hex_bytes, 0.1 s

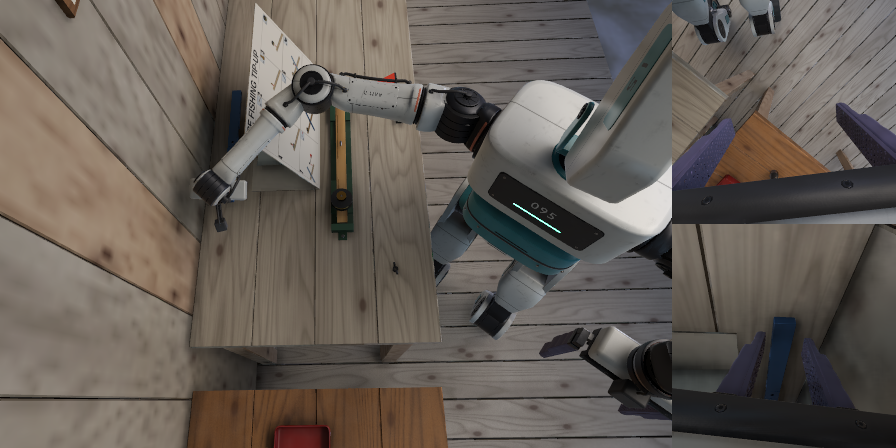R -338 1033 528, -16 89 42, -99 -17 -3, 46. L 378 752 35, 0 100 0, 78 0 -63, 128. Base. Camera 1074, -4 92 38, 100 4 0

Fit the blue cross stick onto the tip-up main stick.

8157F7835800800800A38800800800800800800000800800800
